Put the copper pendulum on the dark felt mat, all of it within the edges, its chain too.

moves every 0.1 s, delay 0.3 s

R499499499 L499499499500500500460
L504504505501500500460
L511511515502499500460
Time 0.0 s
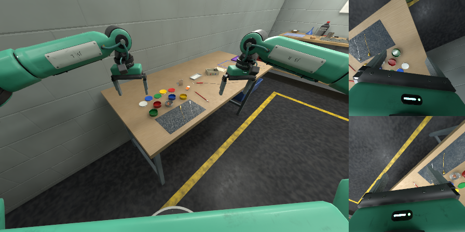C545 R572583370500600500400500493110e635540302 L453580364501600500400501493110e380536306

L518518525503498501460
L525524534504498501463
L528528538505498501500
L528529539506497501500
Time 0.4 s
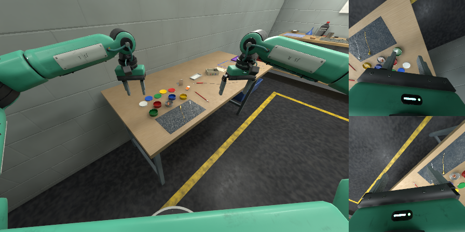C545 R572583370500600500400500493110e635540302 L458584370500600502400501492038e386538310

L527527538506497500500
L527527538506497500500
L527528539506498501500
L527528539506498501500
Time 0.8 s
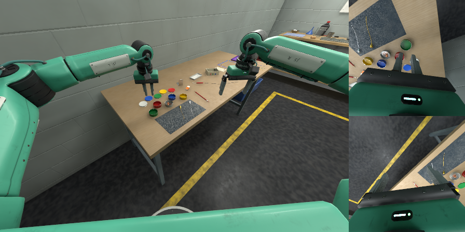C545 R572583370500600500400500493110e634540302 L470597387499600509401500488022e401544319

L527527539507497501500
L527527538507497500500
L523524533506498500500
L518518525505499500500
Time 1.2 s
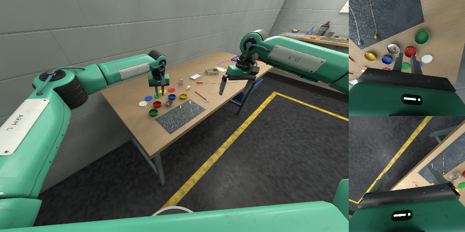C545 R572583370500600500400500493110e634540302 L480608402497599515401500484022e415549324

L511510515
L504503506502499500500
hold
hold
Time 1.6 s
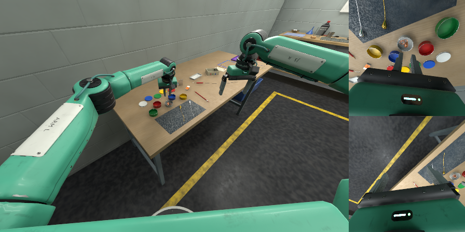C545 R572583370500600500400500493110e634540302 L490618415496598521402500482022e438557327

hold
L499499498
L499500498
L499506499500498500500
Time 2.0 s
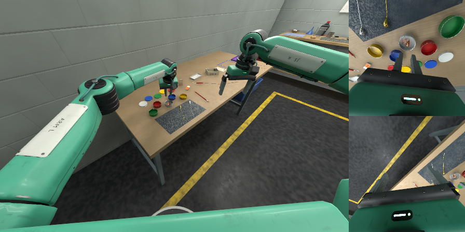C545 R572583370500600500400500493110e634540302 L490618416496597522402500481022e439557327

L499513499500497500500
L500520498500496501500
L500524498500496501500
L500523498
L500519499
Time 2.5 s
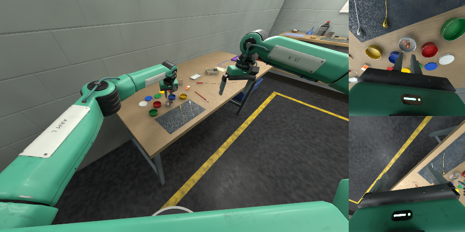C545 R572583370500600500400500493110e634540302 L490624416494597522403500477022e440560327

L499514499
L498511498
L498509499
L497509501
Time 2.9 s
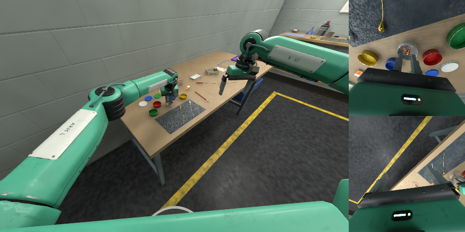C545 R572583370500600500400500493110e634540302 L490633416494598521403499475022e443565327

L498507500
L499506499
hold
hold
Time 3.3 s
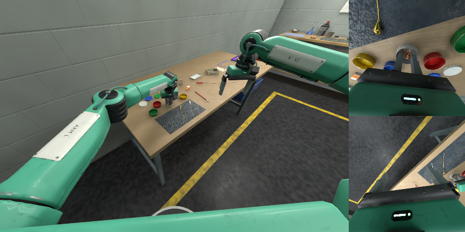C545 R572583370500600500400500493110e634540302 L490637417494598521403499475022e444568326

hold
L498499498501500500478
hold
L499499498
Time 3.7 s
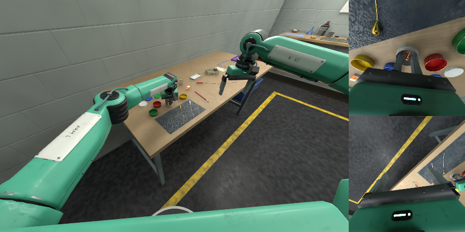C545 R572583370500600500400500493110e634540302 L490638417494597521403499475022e444568326

hold
hold
hold
hold
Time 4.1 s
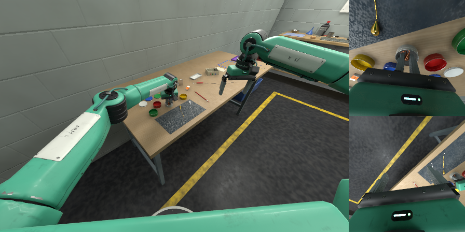C545 R572583370500600500400500493110e634540302 L490638417494597522403499475014e444568326

hold
L498499497
hold
hold
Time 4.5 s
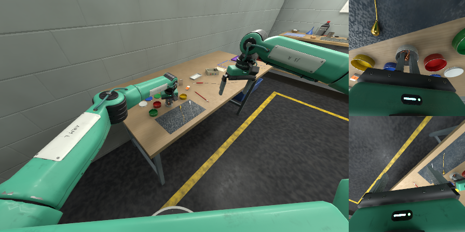C545 R572583370500600500400500493110e634540302 L490638417494597522403499475014e444568326

L498499498
hold
hold
L499491498
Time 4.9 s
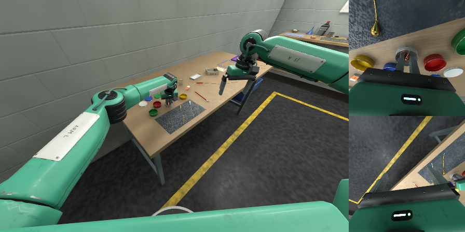C545 R572583370500600500400500493110e634540302 L490638416494597522403499475014e443568326

L499483498
L499472498
L499465498
L499459499
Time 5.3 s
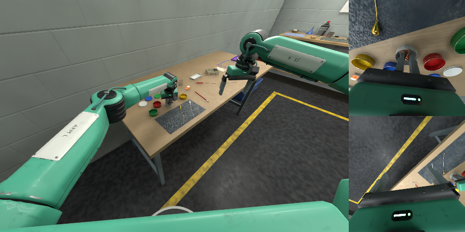C545 R572583370500600499400500493110e634540302 L490635416494597522403499475014e442566326

L499455498
L499454498
L499456498
L499464498
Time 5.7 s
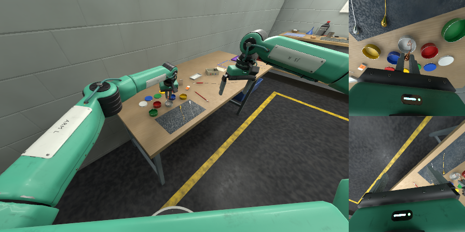C545 R572583370500600500400500493110e634540302 L490618416494597522403499475014e440557327

L499473498
L499484499
hold
hold
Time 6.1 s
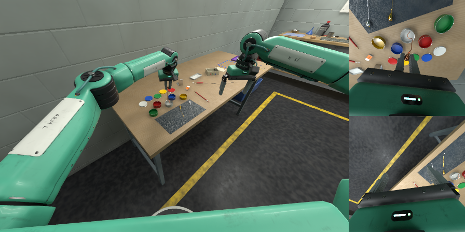C545 R572583370500600500400500493110e634540302 L490603417494597522403499475014e441549326

hold
hold
hold
hold
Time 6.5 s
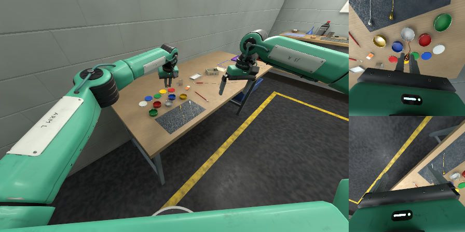C545 R572583370500600499400500493110e634540302 L490602417494597522403499475014e441549326

hold
hold
hold
hold
